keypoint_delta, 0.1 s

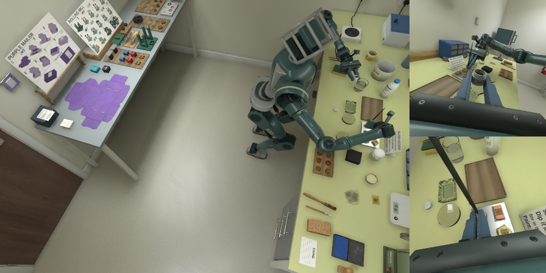R 890 1301 742, 23 72 66, 95 0 -32, 5. L 827 1209 1004, 11 6 -99, -99 0 -11, 24. Base. Camera 2184, -7 88 47, 100 8 0

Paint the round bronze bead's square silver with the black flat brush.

R503494500504501499496501502 L500500500524500503476501497 B500500500
